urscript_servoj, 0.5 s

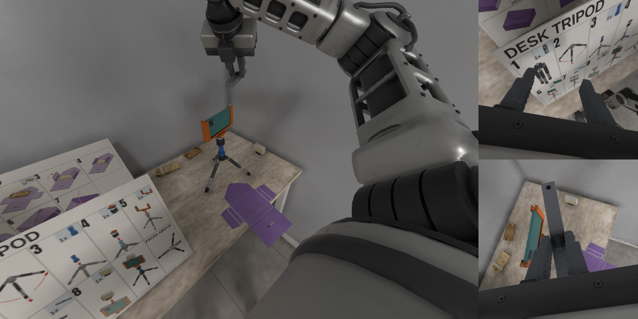R joints 121 54 -93 99 71 -112 87, 483 -364 1243, 36 -50 -79, -80 -60 1, 19. L joints 17 59 5 124 -102 95 -4, 406 298 1054, 40 -32 -86, -62 -78 0, 60. Torso joints 458. Base. Head -40 40. Camera 105 -55 1340, 59 -49 -64, -64 -77 0
servoj([2.1081, 0.9425, -1.6184, 1.7341, 1.2478, -1.9568, 1.5139]) # right
rq_move(212) # right
servoj([0.2920, 1.0253, 0.0925, 2.1723, -1.7772, 1.6563, -0.0784]) # left
rq_move(116) # left
set_torso([0.458])
set_base([0.000, 0.000, 0.0000])
set_head([-0.6983, 0.7001])

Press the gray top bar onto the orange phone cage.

servoj([1.9533, 0.6538, -1.8089, 1.2947, 1.1933, -1.7867, 1.6928]) # right
rq_move(232) # right
servoj([0.2892, 1.0253, 0.0944, 2.1726, -1.7770, 1.6555, -0.0794]) # left
set_base([0.000, 0.000, -0.0002])
set_head([-0.6959, 0.7001])
